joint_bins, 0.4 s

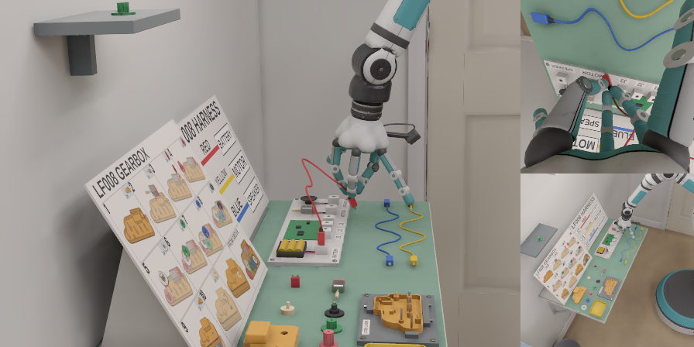R joints 12 52 98 -18 22 -25, 621 -148 72, 13 -14 -98, 87 48 4, 7, tips 0 -11 147, 112 -37 129, 7 10 147, -7 10 147, -113 -37 129. Torso joints 778. Camera 1033 1455 521, -14 -96 -24, -99 15 -4

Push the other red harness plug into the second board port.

128 119 155 164 65 166 5 128 128 128 128 128 128 127 127 127 128 128 128 127 128 127 128
